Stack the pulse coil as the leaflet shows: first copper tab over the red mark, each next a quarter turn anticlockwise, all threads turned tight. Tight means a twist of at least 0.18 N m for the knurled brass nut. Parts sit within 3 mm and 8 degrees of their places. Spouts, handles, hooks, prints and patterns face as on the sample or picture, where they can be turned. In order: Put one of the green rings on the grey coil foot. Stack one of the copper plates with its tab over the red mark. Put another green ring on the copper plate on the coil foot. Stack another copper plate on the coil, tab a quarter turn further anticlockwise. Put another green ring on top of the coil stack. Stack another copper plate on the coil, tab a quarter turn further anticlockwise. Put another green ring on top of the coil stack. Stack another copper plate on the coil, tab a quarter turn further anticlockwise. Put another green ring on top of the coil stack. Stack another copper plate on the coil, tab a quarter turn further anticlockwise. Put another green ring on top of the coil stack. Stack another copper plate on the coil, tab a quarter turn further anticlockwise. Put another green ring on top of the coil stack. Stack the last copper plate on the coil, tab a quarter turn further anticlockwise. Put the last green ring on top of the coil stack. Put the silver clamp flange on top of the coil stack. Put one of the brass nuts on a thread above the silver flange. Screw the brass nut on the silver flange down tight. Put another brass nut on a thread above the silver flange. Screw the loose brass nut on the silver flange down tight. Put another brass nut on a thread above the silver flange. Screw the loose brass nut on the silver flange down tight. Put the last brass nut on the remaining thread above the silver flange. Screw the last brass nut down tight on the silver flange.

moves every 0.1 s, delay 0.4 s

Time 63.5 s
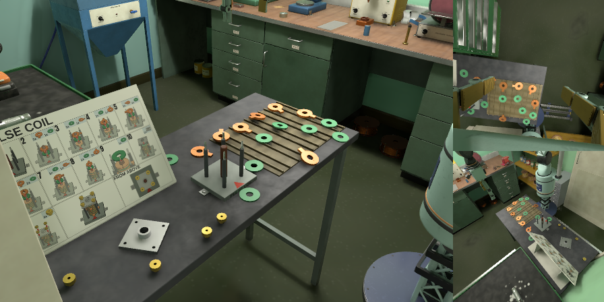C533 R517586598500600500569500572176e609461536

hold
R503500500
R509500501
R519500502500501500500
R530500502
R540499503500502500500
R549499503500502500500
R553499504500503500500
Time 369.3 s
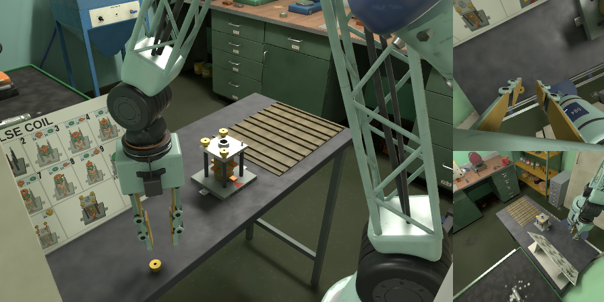C533 R462656401501600502596498527042e520472377

hold
hold
hold
R499500500500497500500
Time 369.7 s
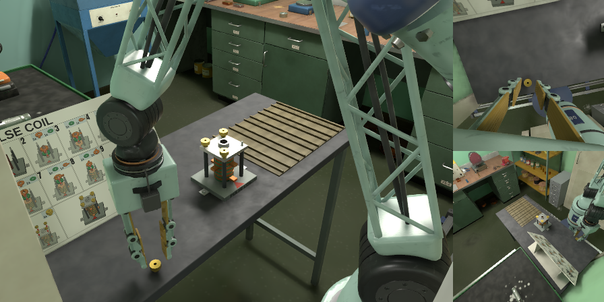C533 R459658395501600501590499544042e517472375

R499500500500494500500
R500501500500489500500
R500501500500485500500
R500500500500484500500
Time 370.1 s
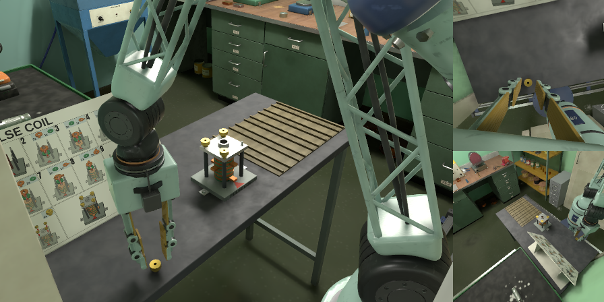C533 R459659394500600500590500544042e517473375

R500500500500485500500
R500503500500488500500
R500507499500492500500
R500511499500496500500
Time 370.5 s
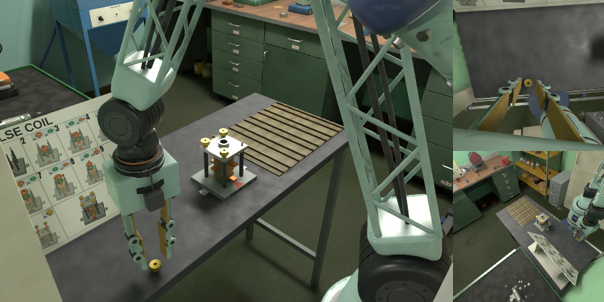C533 R459659394500600500582500558042e516473375

R500512500
R500510501
R500507500
hold
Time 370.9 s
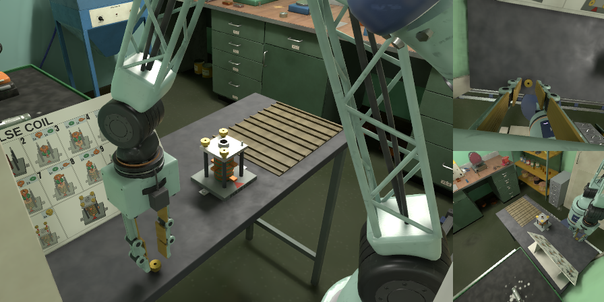C533 R459660394500600500570500572042e515473376

R500501500
hold
hold
R500500500500500500472
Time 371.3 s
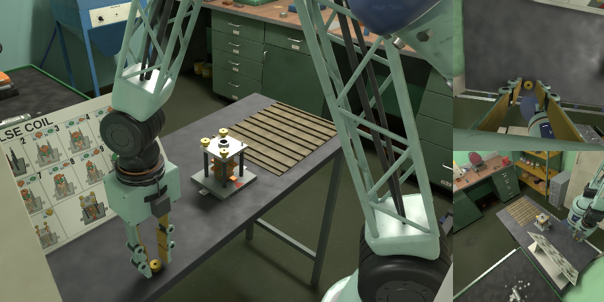C533 R459664394500600500569500572042e511475377

hold
hold
hold
hold
hold
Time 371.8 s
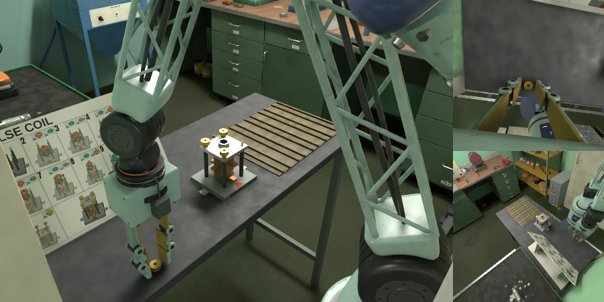C533 R459665394500600500569500572042e511475377

hold
hold
hold
R501498500500499500500
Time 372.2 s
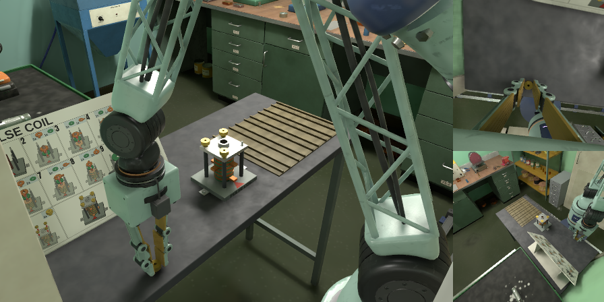C533 R459665394500600500569500572024e511475377

R502494502500498500500
R505489508500493500500
R509485516500487500500
R515479525500479500500
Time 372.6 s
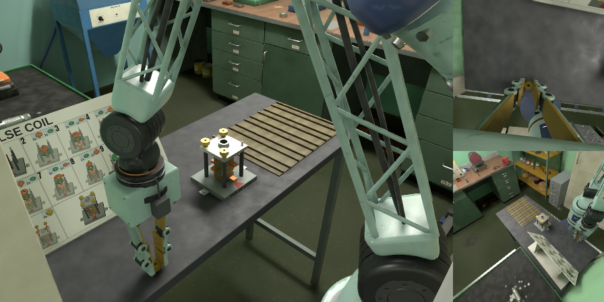C533 R459665394500600500569500572023e511475377

R519474531500472499500
R522472534501469499500
R522473535502469499500
R522472535502469499500
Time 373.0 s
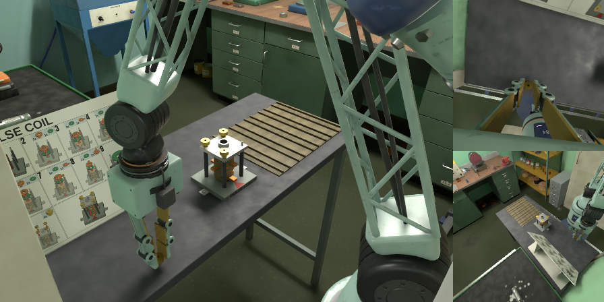C533 R461661398500600500561500579023e516473378

R521472535502469498500
R522473535503469498500
R521474535503469498500
R522475535502469498500
